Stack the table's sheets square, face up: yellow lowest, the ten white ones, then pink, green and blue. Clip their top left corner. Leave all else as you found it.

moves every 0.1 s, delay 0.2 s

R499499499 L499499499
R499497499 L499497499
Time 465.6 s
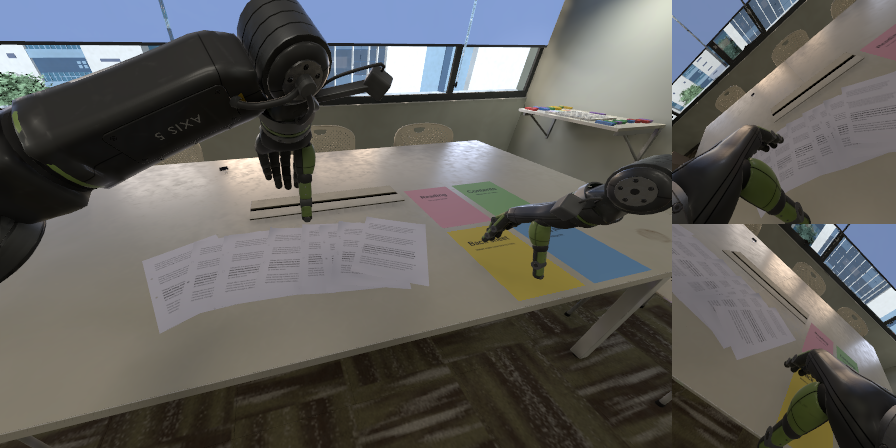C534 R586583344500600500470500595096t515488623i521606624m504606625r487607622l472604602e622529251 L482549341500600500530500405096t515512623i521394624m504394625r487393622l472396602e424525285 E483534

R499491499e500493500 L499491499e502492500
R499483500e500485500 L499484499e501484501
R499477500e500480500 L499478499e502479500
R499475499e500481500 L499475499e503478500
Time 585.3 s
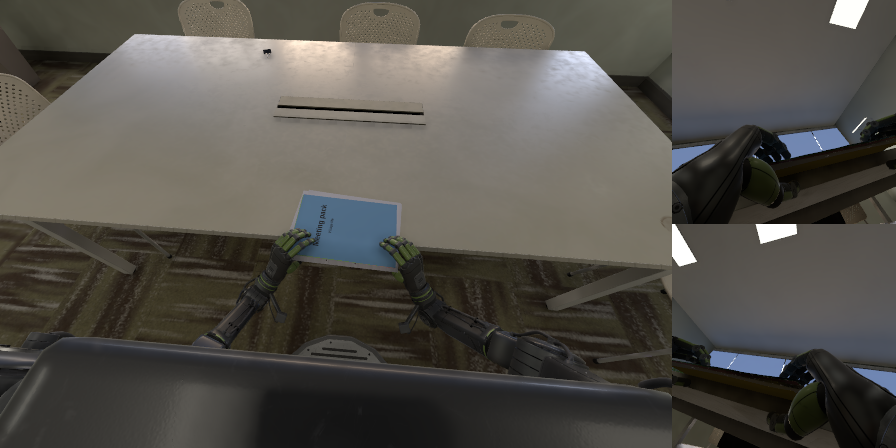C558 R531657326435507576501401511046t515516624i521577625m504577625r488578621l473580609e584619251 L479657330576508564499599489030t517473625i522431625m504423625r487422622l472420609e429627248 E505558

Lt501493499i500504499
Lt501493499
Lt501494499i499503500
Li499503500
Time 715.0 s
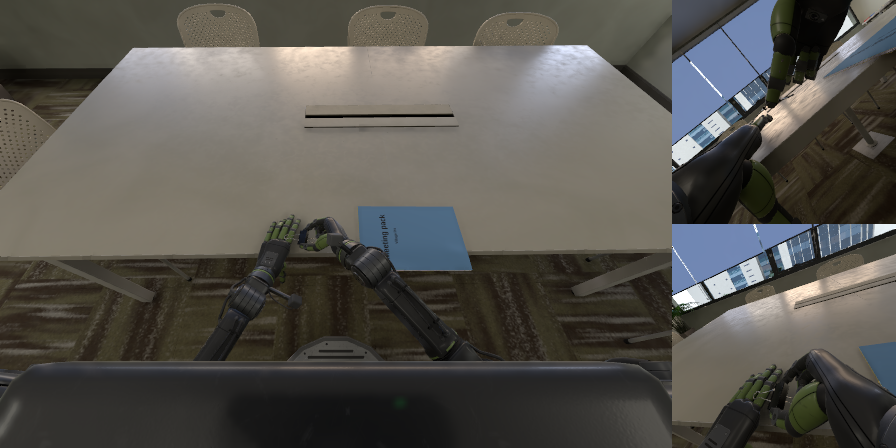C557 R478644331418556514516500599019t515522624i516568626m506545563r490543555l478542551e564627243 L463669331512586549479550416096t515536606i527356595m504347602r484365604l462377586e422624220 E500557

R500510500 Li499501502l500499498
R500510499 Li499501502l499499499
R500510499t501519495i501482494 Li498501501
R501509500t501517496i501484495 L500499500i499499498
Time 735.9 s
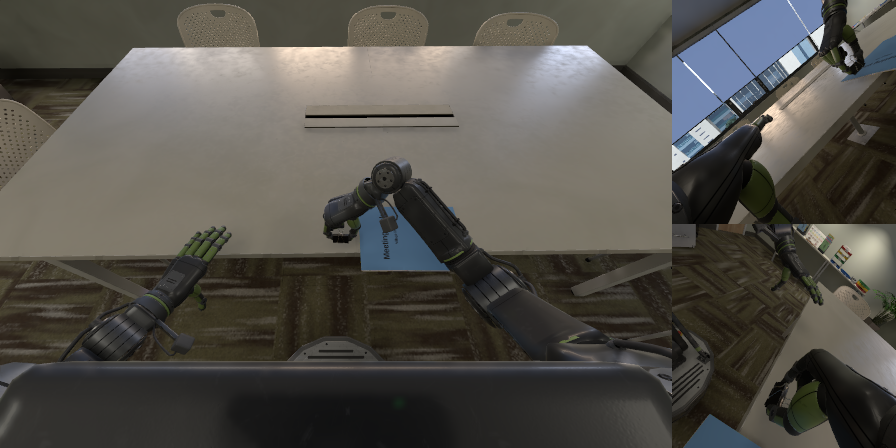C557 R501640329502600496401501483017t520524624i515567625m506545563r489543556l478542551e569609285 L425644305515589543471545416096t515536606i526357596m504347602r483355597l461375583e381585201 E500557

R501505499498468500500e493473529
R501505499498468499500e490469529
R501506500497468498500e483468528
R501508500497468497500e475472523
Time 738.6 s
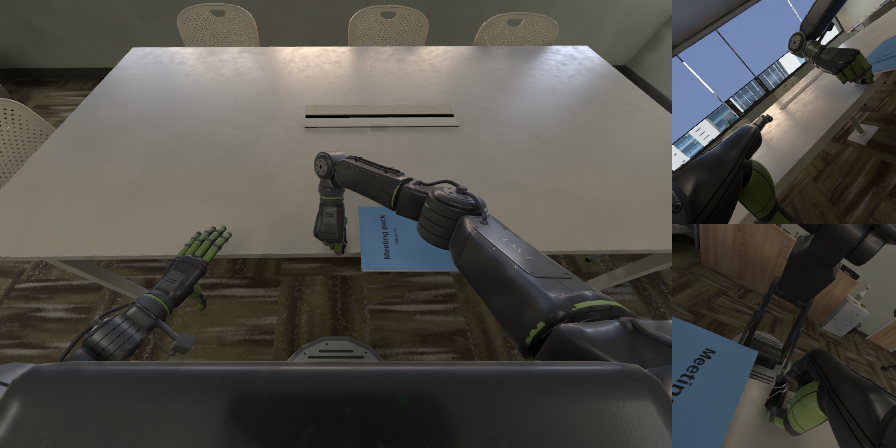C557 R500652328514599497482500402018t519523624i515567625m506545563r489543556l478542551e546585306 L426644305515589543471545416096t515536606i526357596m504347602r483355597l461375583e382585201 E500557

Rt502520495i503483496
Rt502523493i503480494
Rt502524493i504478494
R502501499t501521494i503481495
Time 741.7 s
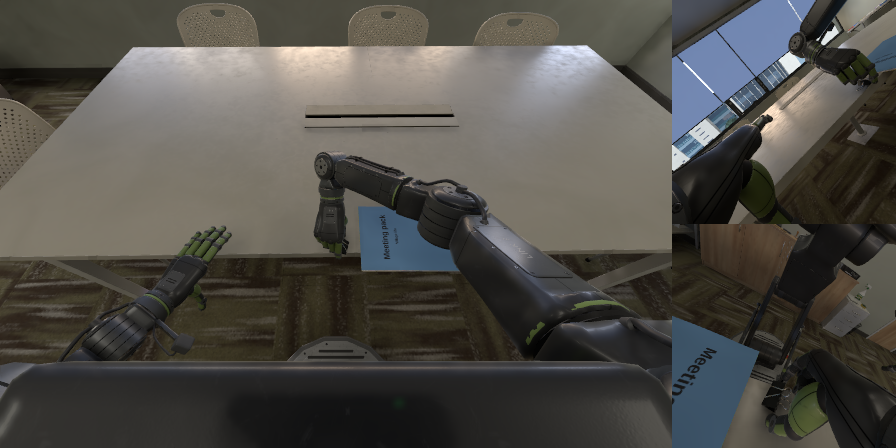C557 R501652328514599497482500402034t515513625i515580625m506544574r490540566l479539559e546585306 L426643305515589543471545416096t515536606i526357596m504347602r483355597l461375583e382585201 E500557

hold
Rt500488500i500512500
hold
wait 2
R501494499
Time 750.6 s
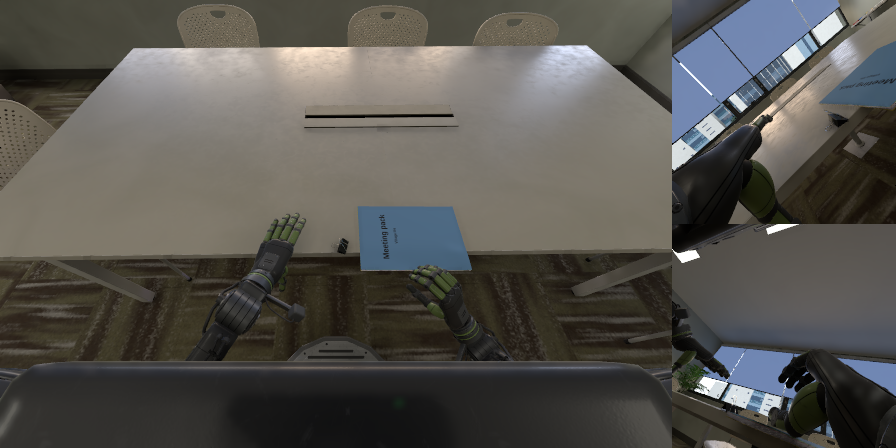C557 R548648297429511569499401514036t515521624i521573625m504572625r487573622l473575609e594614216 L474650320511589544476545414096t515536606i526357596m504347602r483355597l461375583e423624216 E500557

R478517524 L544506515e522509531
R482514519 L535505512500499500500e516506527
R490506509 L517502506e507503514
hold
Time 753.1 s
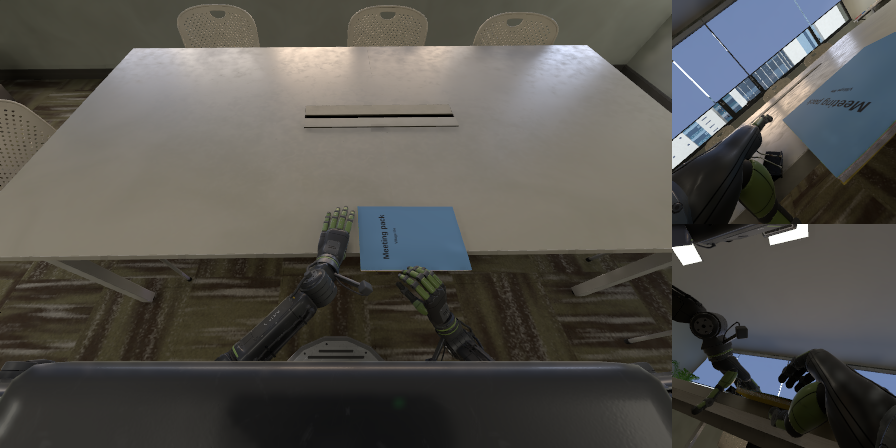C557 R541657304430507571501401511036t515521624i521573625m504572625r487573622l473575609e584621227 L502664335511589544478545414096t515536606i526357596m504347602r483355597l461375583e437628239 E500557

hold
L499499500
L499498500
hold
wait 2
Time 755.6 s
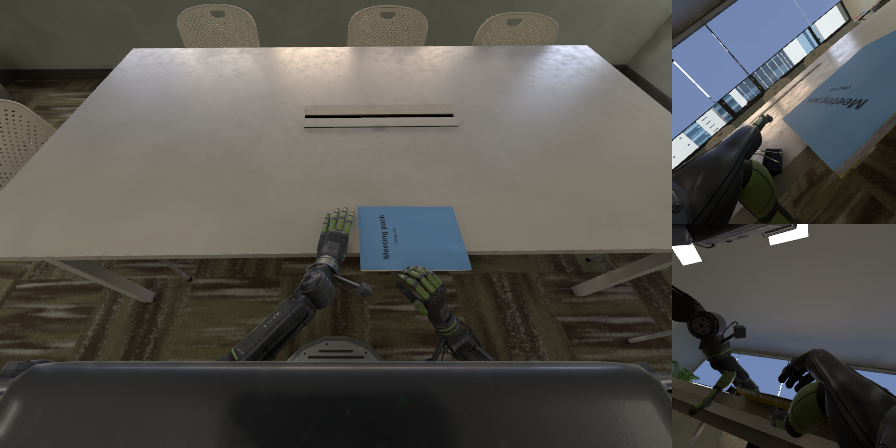C557 R541657304430507571501401511036t515521624i521573625m504572625r487573622l473575609e584621227 L502665334511589544478545414096t515536606i526357596m504347602r483355597l461375583e437628238 E500557

L499502500
hold
hold
R494499506t500505500i500495500m500495500r500495500l500496500 L499499500i500501501l500499498
R488499511 L499496500
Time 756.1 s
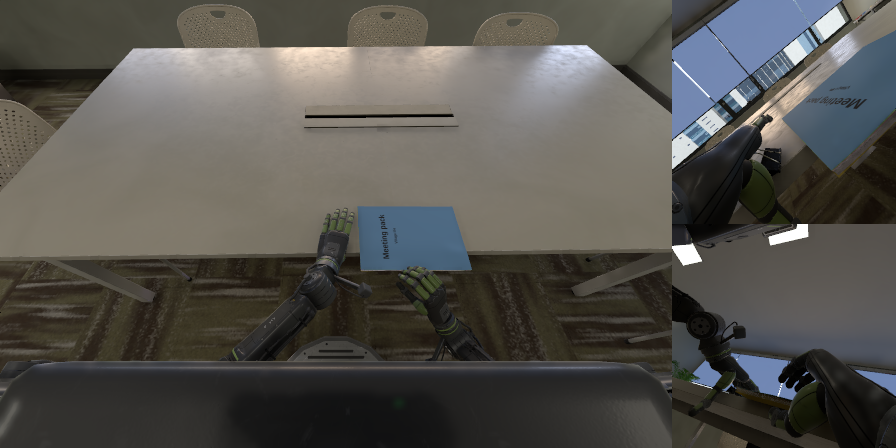C557 R541657305430507571500401511036t515521624i521573625m504572625r487573622l473575609e584621227 L502665334511589544478545414096t515536606i526357596m504347602r483355597l461375583e437628238 E500557

R486499513t500501500i500499500m500499500l500496500 L500497502
R486499513t500505499i500497499m500499499 L500498504i500501501l499499498
R487499513t500501500i500498500m500499500 L500501503l499499498
R487499513t500505499i500496500m500497500 L499503501l499499498
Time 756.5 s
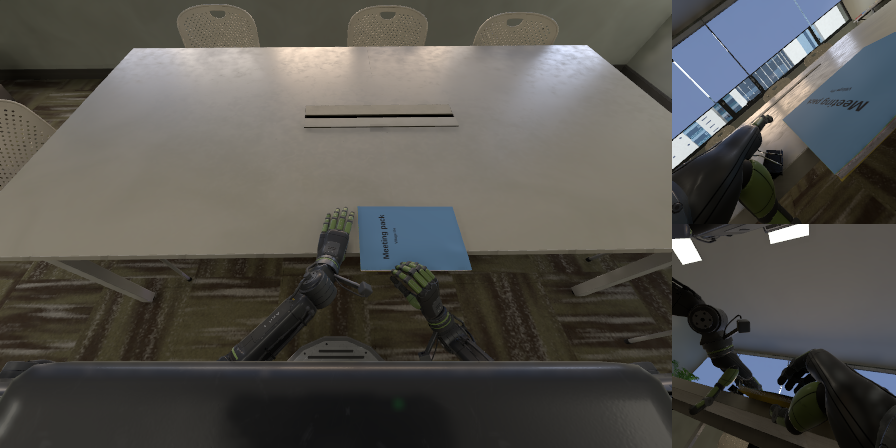C557 R536657310430507571501401511028t515526624i521569625m504569625r487568622l472570609e581623230 L502664334511589544478545413096t515536606i526358597m504347602r483355597l462376585e437628239 E500557

R486499512t501508498i500495499m500497499 L498503500i500500501l500499498
R487499511t500499500i500501500m499500500 L497504500l500499498
R492499507m500501500 L496505501i500499500l500499498
L495506501i500499498l499499499
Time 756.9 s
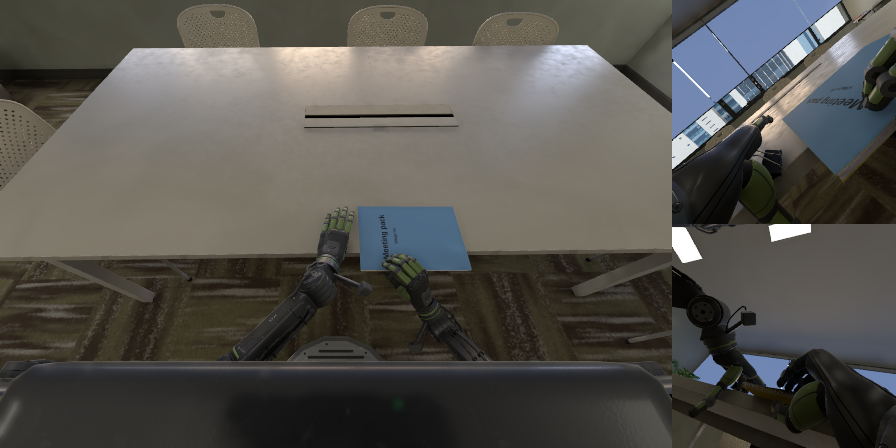C557 R531657315430507571501401510018t516532623i521564625m504566624r487568622l472570609e578624234 L502665335511589544478545414096t515536606i526358598m504347602r483355597l462378586e437628239 E500557

Rt500497501 L495506500i501499498
L496506500
L496505501i500499500l500499498
L497505501
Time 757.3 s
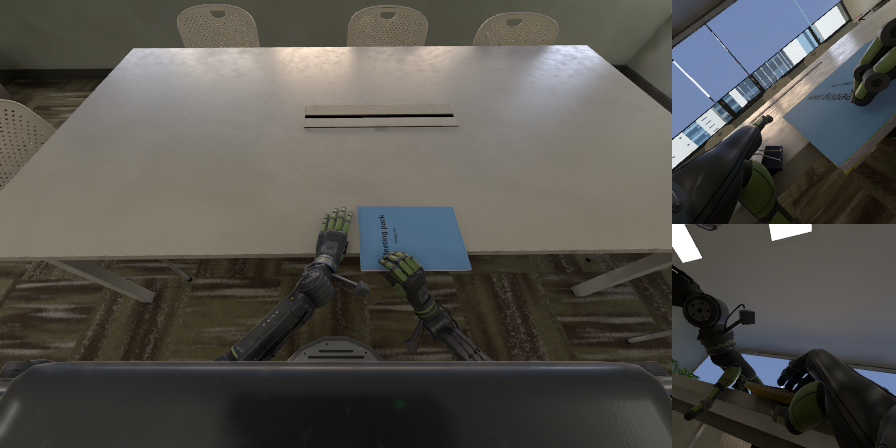C557 R530657316430507571501401511026t515526624i521567625m504567625r487568622l472570609e578624234 L501666335511589544478545414096t515536606i527357596m504347602r483355597l461377586e436628239 E500557

hold
Li500499498l500499498
Ll499499499
hold
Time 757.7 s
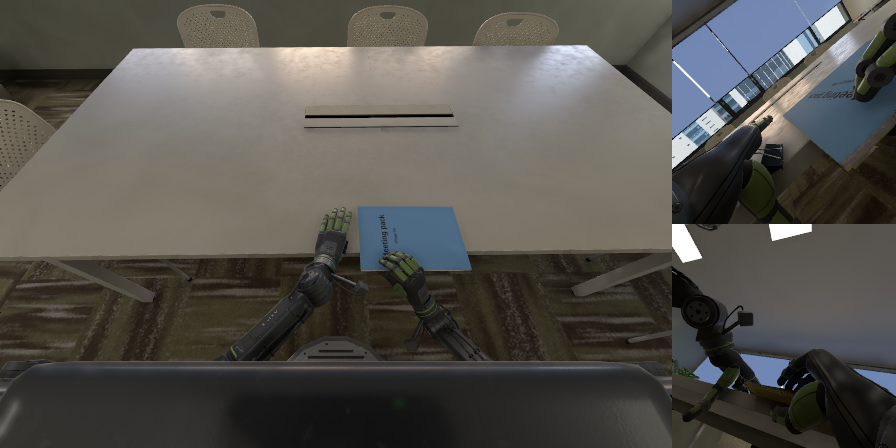C557 R530657316430507571501401511027t515526624i521567625m504567625r487568622l472570609e578624234 L501667336511589544478545414096t515536606i527356597m504347602r483355597l463378587e436628239 E500557

Rt503504500i500498500 Li500498498
Rt502503501i501495499 Li500498498l500499498
Rt502504501i501495499
Rt501505500i500495498 Li500499498
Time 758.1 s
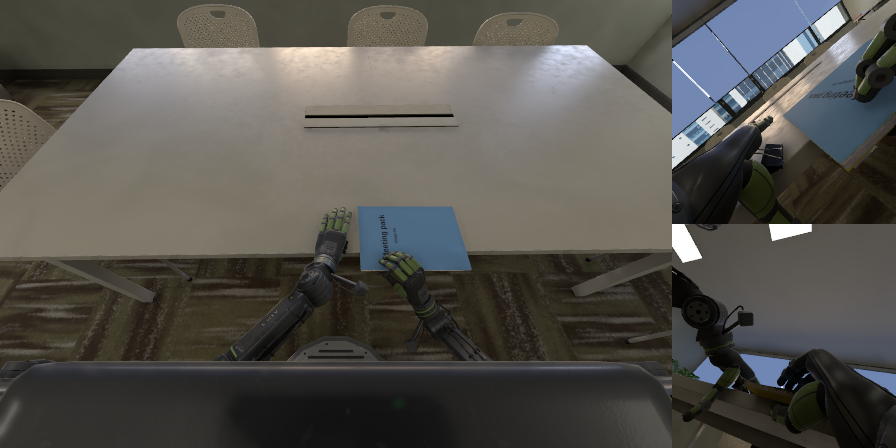C557 R530657316430507571501401511023t517528625i521565625m504567625r487568622l472570609e578624234 L501667336511589544478545414096t515536606i527356596m504347602r483355597l462377586e436628239 E500557

Rt501506499i500495498 Ll500499499
Rt501507499i500495498
Rt501506499i500496499 Li500498498
Rt501506499i500497499 Ll499499499
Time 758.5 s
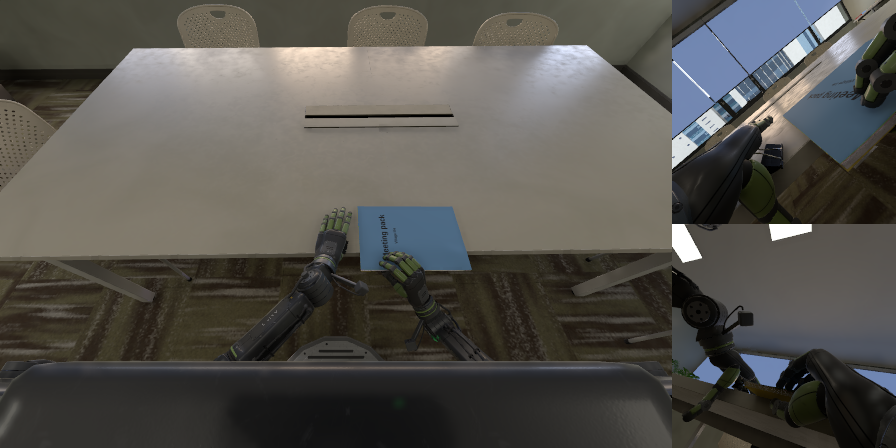C557 R530657316430507571501401511013t518535624i522558623m504567625r487568622l472570609e578624234 L501667336511589544478545414096t515536606i526357598m504347602r483355597l462378587e436628239 E500557

Ri499497499 Ll499499498
Rt500503500i499497499 Li501499498
Li501499498
Rt500502500i500497499 Li500500499l500499498
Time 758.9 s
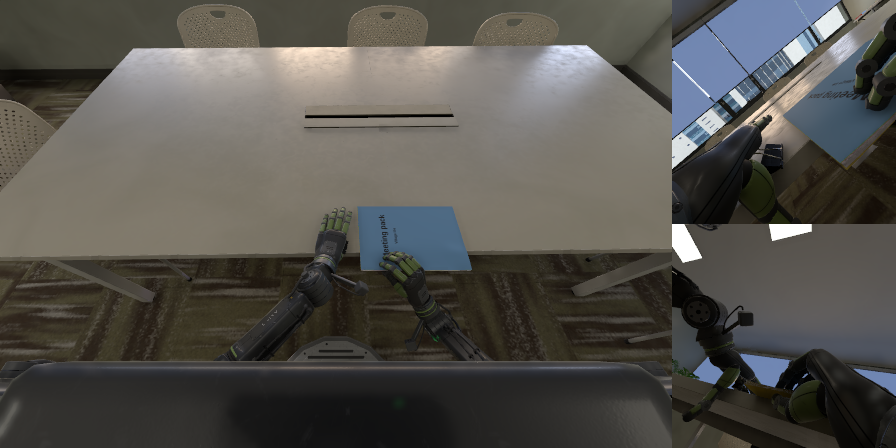C557 R530657316430507571501401511008t519539624i521556622m504567625r487568622l472570609e578624234 L501667336511589544478545414096t515536606i527355595m504347602r483355597l462378587e436628239 E500557

Li500502502l500499498
Ri500497499
R499499501i500497499 L498503499l500499499
R499497501 L499502499i500501501
R500497501i500496499 L499502500
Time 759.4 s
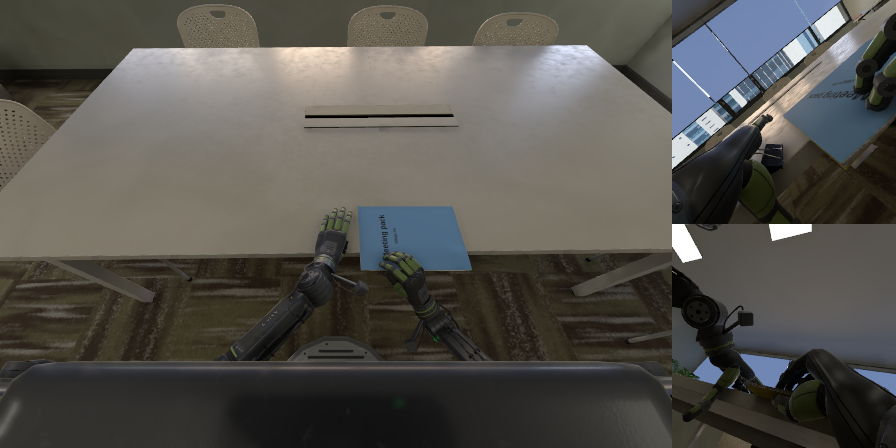C557 R530657316430507571501401511008t519539625i521555622m504567625r487568622l472570609e578624234 L501666335511589544478545414096t515536606i527357596m504347602r483355597l463379589e436628239 E500557

R500497500 Ll499499499
R499496500 Li500500501l499499499
R499497500i499496498
Li500499500l500499498
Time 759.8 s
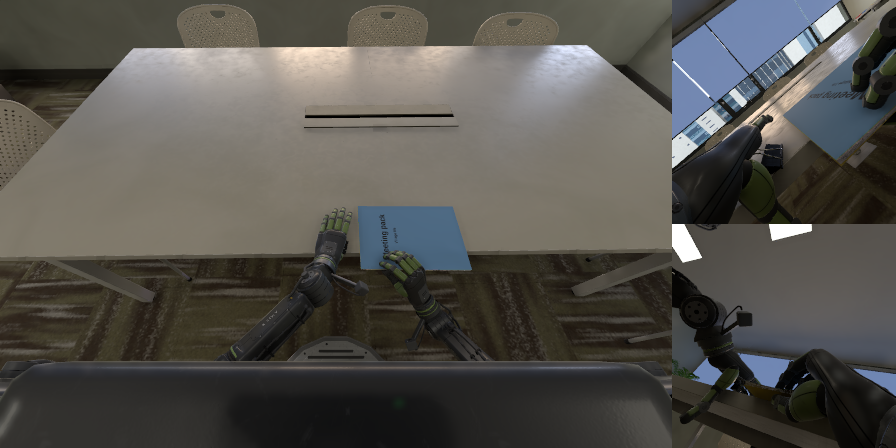C557 R530655316430507571501401511008t519538625i522555622m504567625r487568622l472570609e579624233 L501666335511589544478545414096t515536606i527357597m504347602r483355597l462378587e436628239 E500557

R500499500
Li500499498
Li500499498l500499499
hold
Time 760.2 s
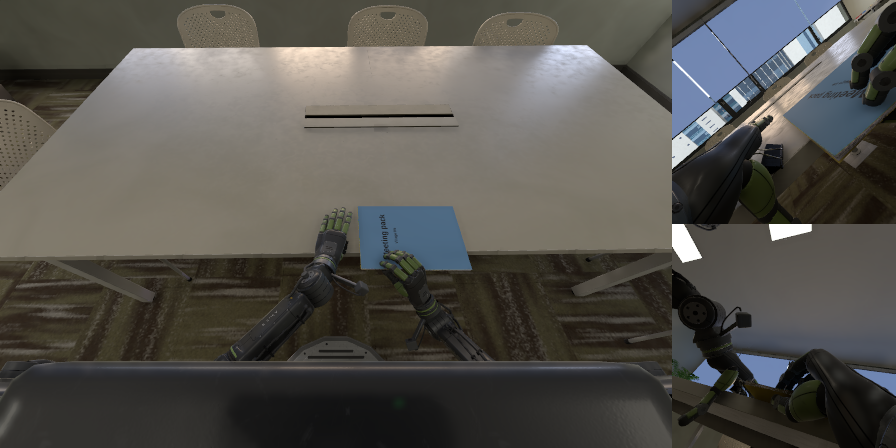C557 R530655316430507571501401511008t518538625i521554622m504567625r487568622l472570609e579624233 L501666335511589544478545414096t515536606i527356597m504347602r483355597l463379588e436628239 E500557

Li500501501
Ll499499499
Ll499499499
hold
R497499500501502500500 Ll500499498
R495499501503506500500
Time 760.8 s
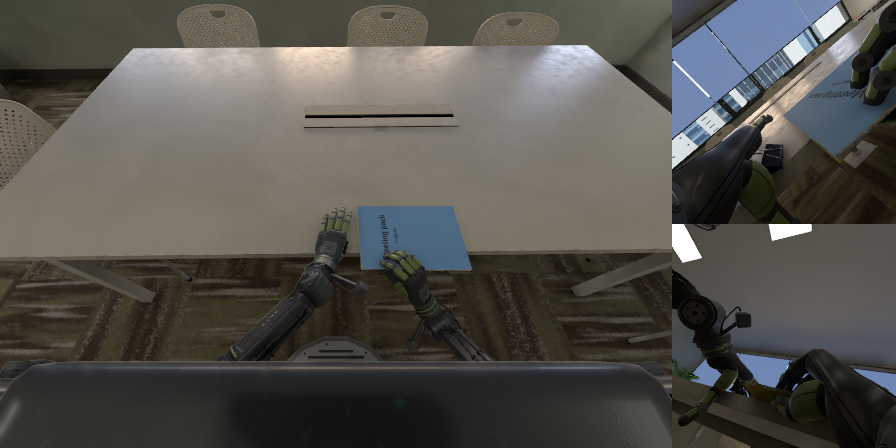C557 R530655316430507571501401511008t518538625i521554622m504567625r487568622l472570609e579624233 L501666335511589544478545414096t515536606i527357597m504347602r483355597l462377586e436628239 E500557

R494499501504508500500
R494500501504509500500 Ll499499499
R494500501504509500500 Ll499499499
R494499501504509501500
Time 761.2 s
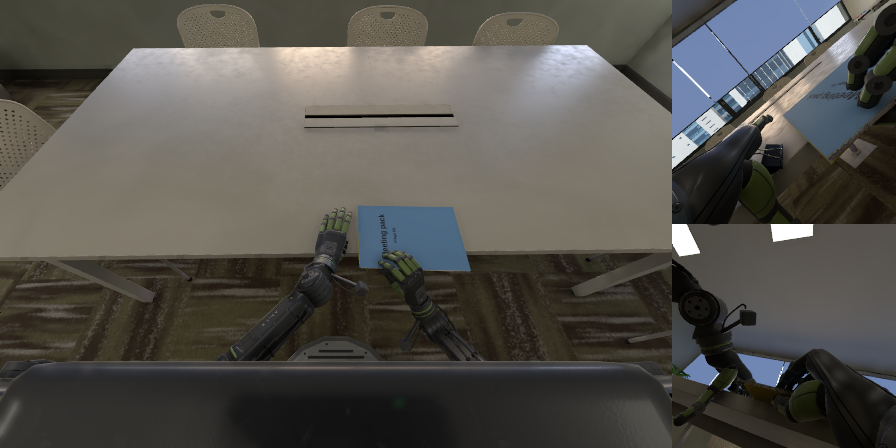C557 R529655316437504577501400506008t518538625i521554622m504567625r487568622l472570609e574625231 L501666335511589544478545414096t515536606i527357597m504347602r483355597l462378587e436628239 E500557

R495499501504508501500 Ll500499498
R494500502504508501500
R494500502503509501500
R495499502503509501500 Ll500499499
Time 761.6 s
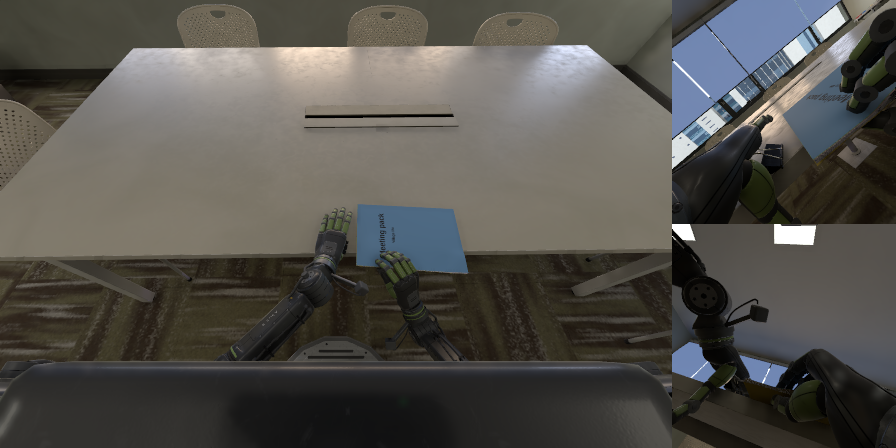C557 R527655317447498585503400500008t518538625i521554622m504567625r487568622l472570609e567627231 L501666335511589544478545414096t515536606i527357597m504347602r483355597l462378587e436628239 E500557

R495500502504509501500
R495499503504509501500
R495499503504508501500 L499502500l499499499
R496500503504508502500 Ll499499498
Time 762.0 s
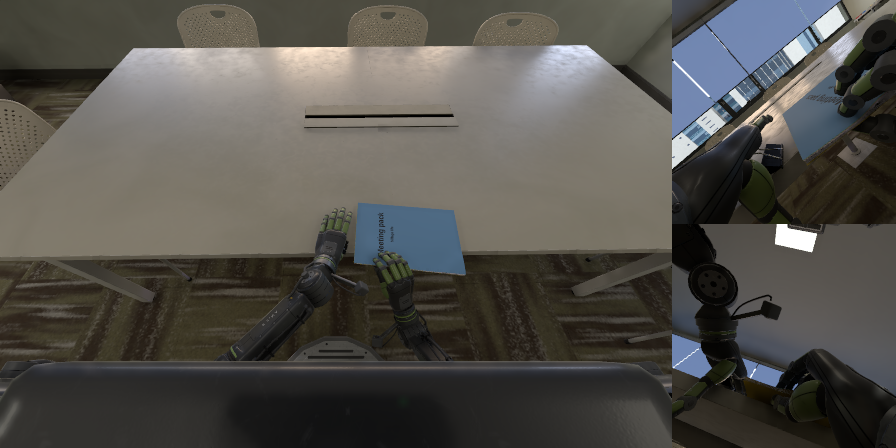C557 R526655318460493591504400494008t518538625i521554622m504567625r487568622l472570609e560628232 L501666335511589544478545414096t515536606i527357597m504347602r483355597l462378587e436628239 E500557

R497500502503506502500
R498499501
Ll500499498
Ll500499498
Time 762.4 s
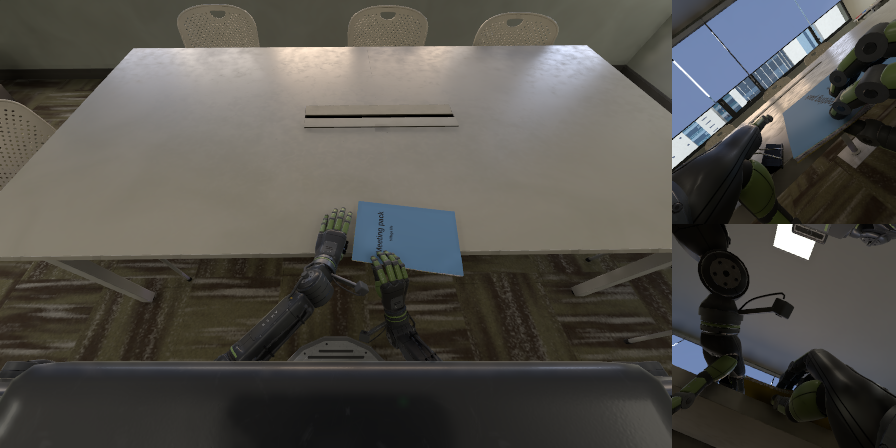C557 R525655319469487594506401488008t518538625i521554622m504567625r487568622l472570609e556629235 L501666335511589544478545414096t515536606i527357597m504347602r483355597l462378587e437628239 E500557

hold
Ll500499499
R499500501 L499503500
L498505500
R498500502 L497506500l499499499
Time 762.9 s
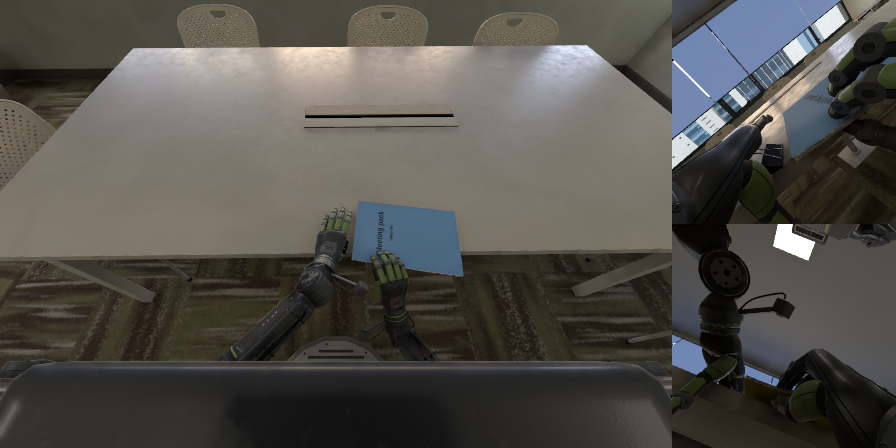C557 R524655319469487594506401489008t518538625i521554622m504567625r487568622l472570609e555629235 L501666335511589544478545414096t515536606i527357597m504347602r483355597l463379588e437628239 E500557

R498500502 L497508500l499499499
R498500502 L497510500
R498500502 L496512500l500499498
R498500503 L495513500
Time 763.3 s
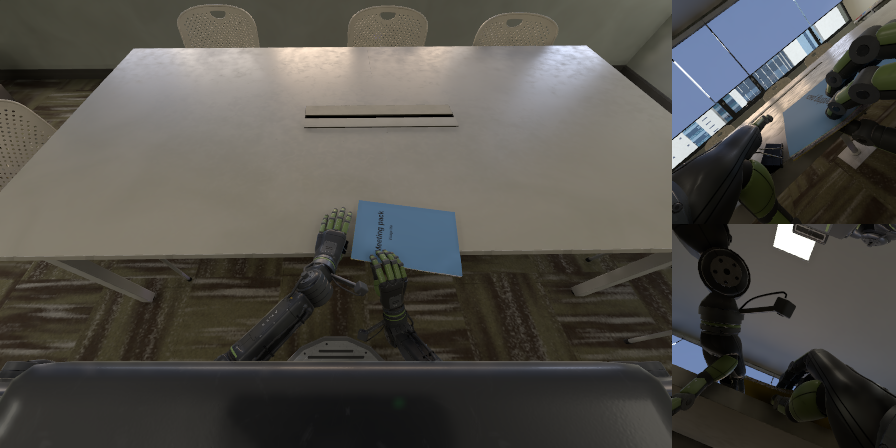C557 R524655320469487594506401488008t518538625i521554622m504567625r487568622l472570609e555629236 L501667336511589544478546414096t515536606i527357597m504347602r483355597l462378587e437628239 E500557

R498501503 L495515500
R498501503 L495515500l500499499
hold
hold
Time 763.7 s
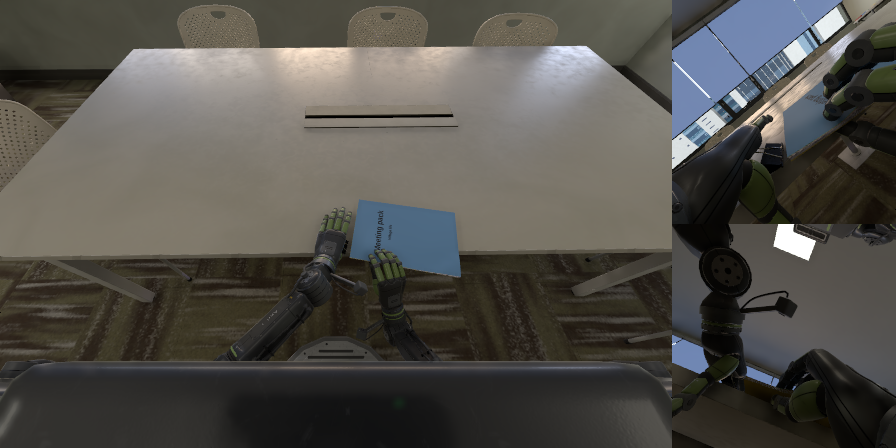C557 R523655321469487594506401488008t518538625i521554622m504567625r487568622l472570609e554629238 L500667336511589544478546414096t515536606i527357597m504347602r483355597l463379588e436628240 E500557

R500500501 Ll499499499
Ll499499499
hold
Ll500499498
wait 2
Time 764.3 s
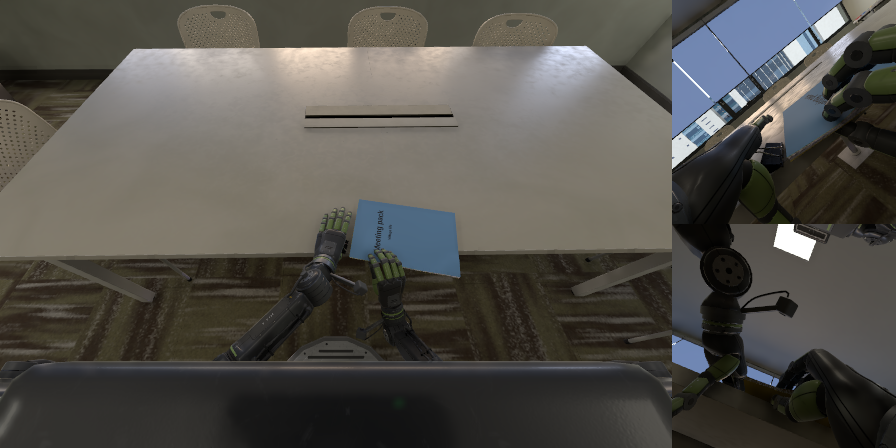C557 R523655321469487594506401488008t518538625i521554622m504567625r487568622l472570609e554629238 L500667336511589544477546414096t515536606i527357597m504347602r483355597l462377586e436628240 E500557

L495516500l499499499
L495518500l499499499
R500501502 L495519500
L495519499l500499498e499500498
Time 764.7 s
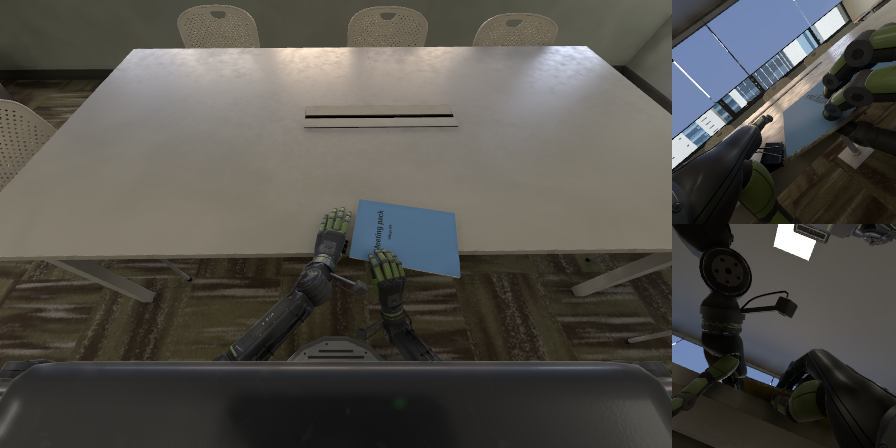C557 R523655321469487594506401488008t518538625i521554622m504567625r487568622l472570609e554629238 L500667337511589544478546414096t515536606i527357597m504347602r483355597l462377586e436628240 E500557

R500500502 L495519499
hold
Ll500499499
hold
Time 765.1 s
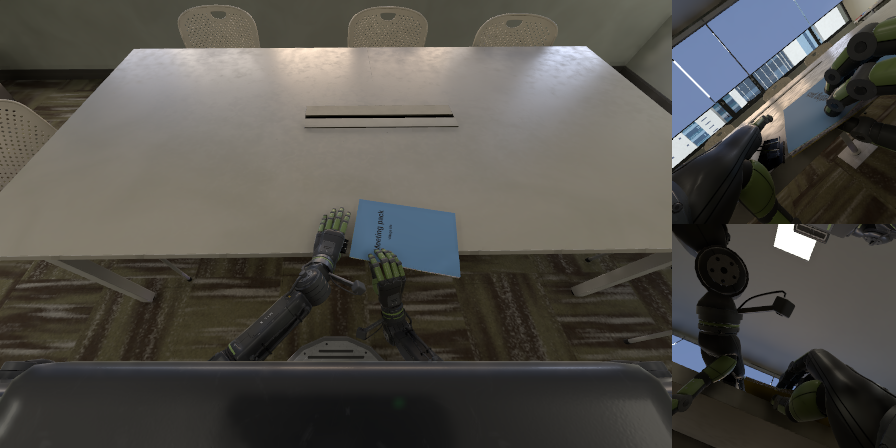C557 R523655321469487594506401488008t518538625i521554622m504567625r487568622l472570609e554629238 L500668337511589544478546414096t515536606i527357597m504347602r483355597l462378588e435628241 E500557

hold
L498519498l499499499
L497520498l499499498
L497521498
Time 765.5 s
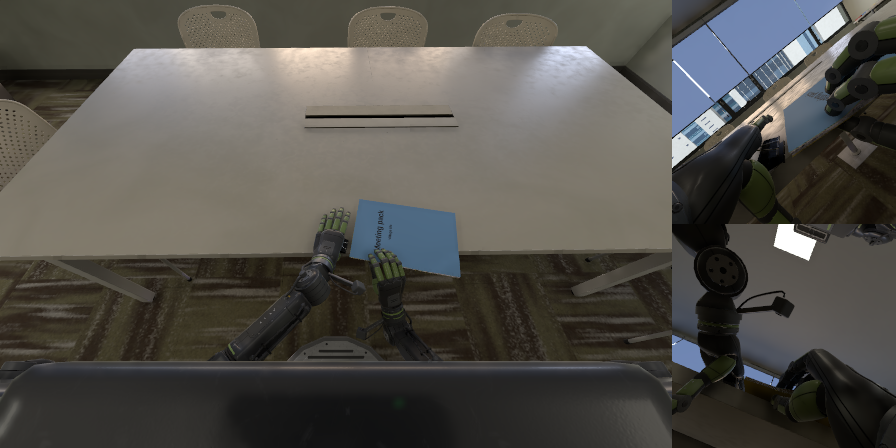C557 R523655321469487594506401488008t518538625i521554622m504567625r487568622l473570609e554629238 L500668337512589544478546414096t515536606i527357597m504347602r483355597l462377586e435628241 E500557

L497521498
Ll500499498
Ll500499498
hold
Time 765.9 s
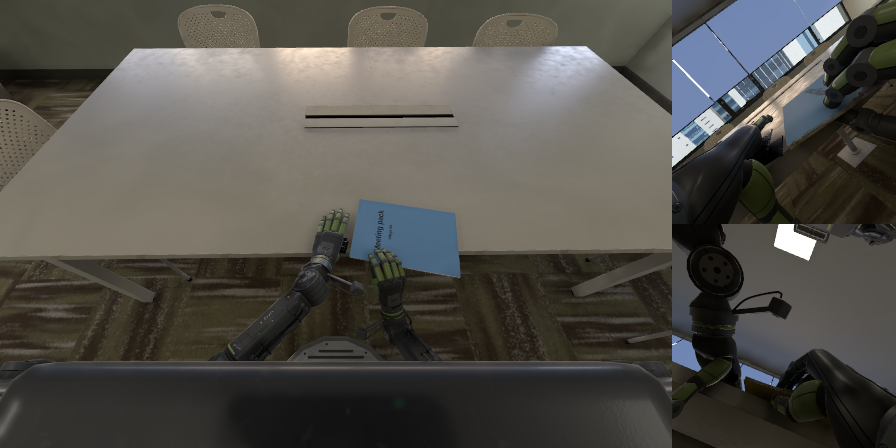C557 R523655321469487594506401488008t518538625i521554622m504567625r487568622l473570609e555629238 L499670337512589544478545414096t515536606i527357597m504347602r483355597l462379588e435628241 E500557

Ll500499499
L499516498
R500499502
R498497502 Ll499499499
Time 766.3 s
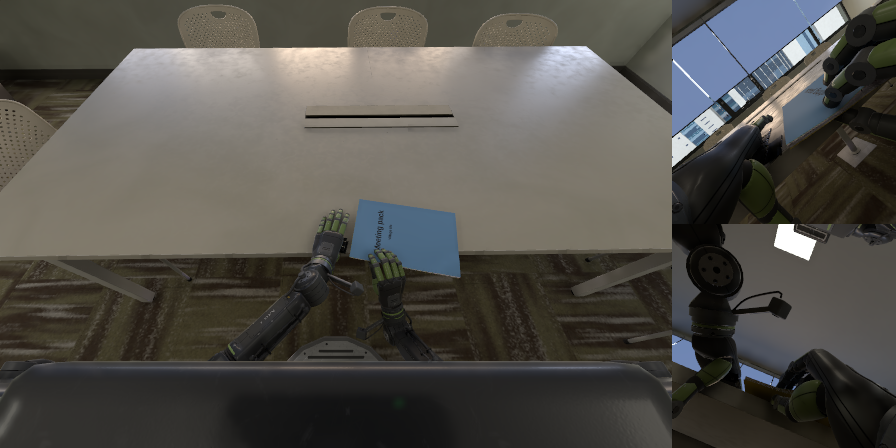C557 R523655321469487594505401488008t518538625i521554622m504567625r487568622l472570609e555629238 L499670337512589544477545414096t515536606i527357597m504347602r483355597l463379588e435628241 E500557

R496498503 Ll499499499
R494500503
R493500503 Ll500499498
R492500502
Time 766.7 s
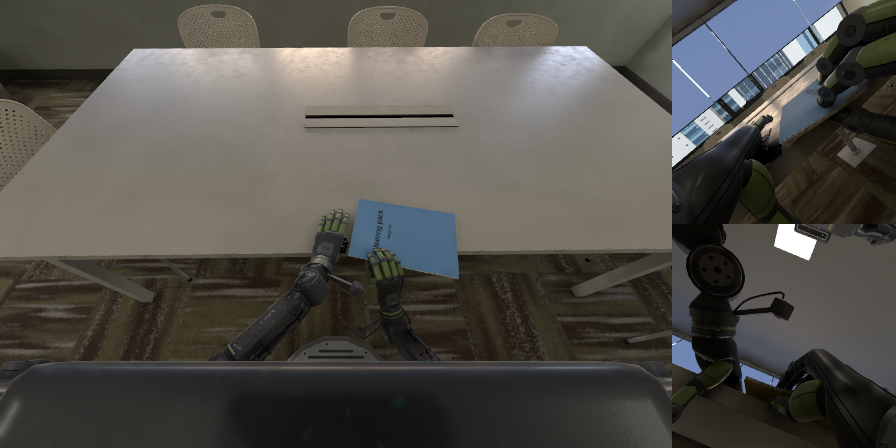C557 R522654322469487594506401488008t518538625i521554622m504567625r487568622l472570609e554629238 L499670337512589544477545414096t515536606i527357597m504347602r483355597l462377586e435628241 E500557

R492500502
R492500502 Ll500499499
R493501502
R494501502
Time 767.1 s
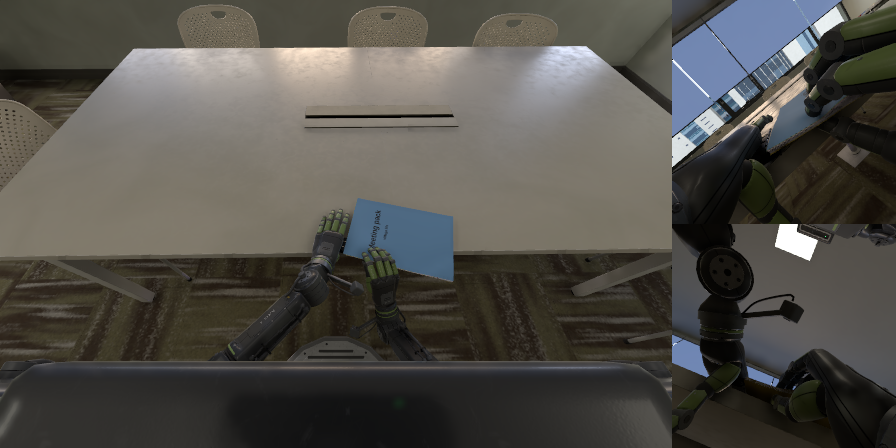C557 R518654322469487594506401488008t518538625i521554622m504567625r487568622l472570609e552629239 L499670337512589544477545414096t515536606i527357597m504347602r483355597l463379588e435628241 E500557

R496500502 Ll499499499
Ll499499499
hold
Ll500499498
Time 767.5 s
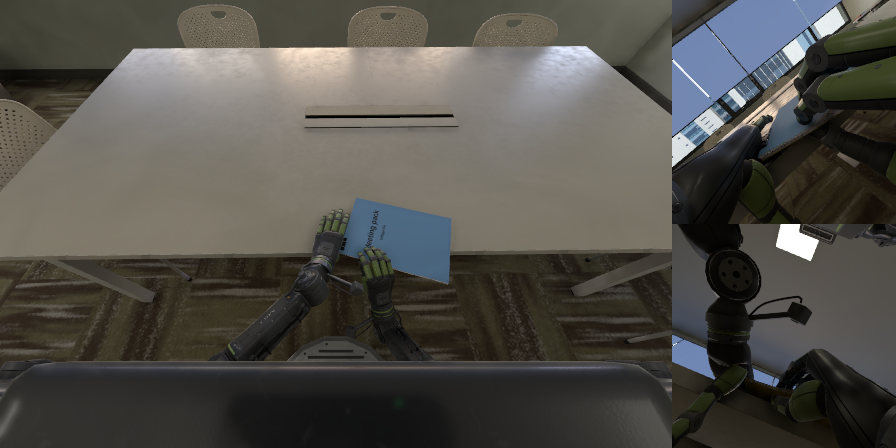C557 R516654322469487594505401488008t518538625i521554622m504567625r487568622l472570609e551629239 L499670337512589544477545414096t515536606i527357597m504347602r483355597l462377586e435628241 E500557

hold
R500502501497500500500
R500502501494500500500 Ll499499499
R500502501493501500500
R500502501494500499500
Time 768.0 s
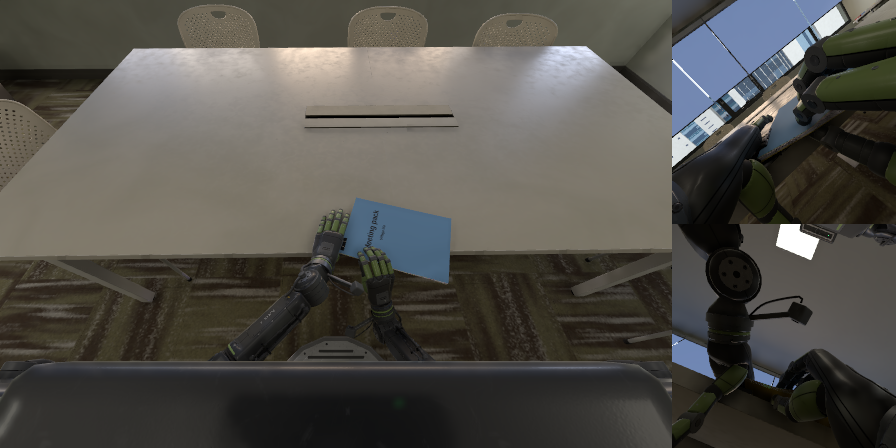C557 R516655322469490595505401491008t518538625i521554622m504567625r487568622l472570609e551629236 L499670337512589544477545414096t515536606i527357597m504347602r483355597l462378587e435628241 E500557

R500501501496500500500i500496499 L500514498l500499498
L500512498
L500511498
Ri500495498 L500510498l500499498
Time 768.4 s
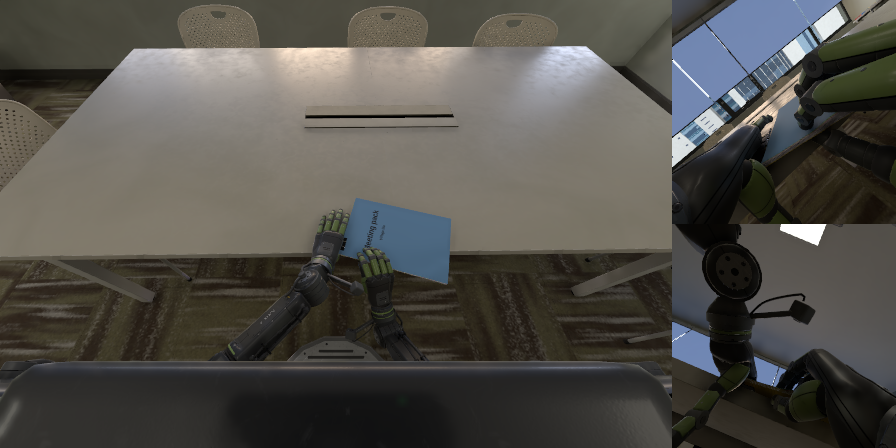C557 R516655322470497595505400499008t518538625i521554622m504567625r487568622l473570609e552629232 L499669337512589544477545414096t515536606i527357597m504347602r483355597l462377586e435628241 E500557

L501509498l500499499
L500508498
L499507498
L499506499l499499499
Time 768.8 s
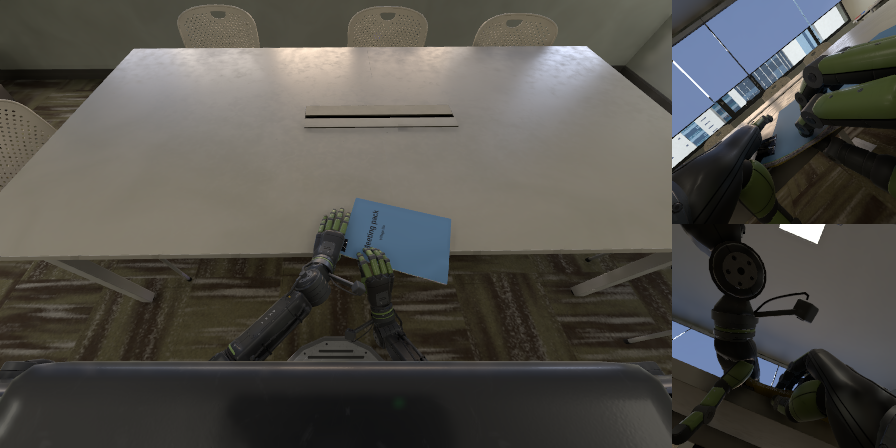C557 R516655322470497595506400499008t518537625i521553622m504567625r487568622l473570609e552629232 L500668336511589544477545414096t515536606i527357597m504347602r483355597l463378587e435628241 E500557

Ri499495498 L500504499l499499499
L500501499
L501499499l500499498
L501496499
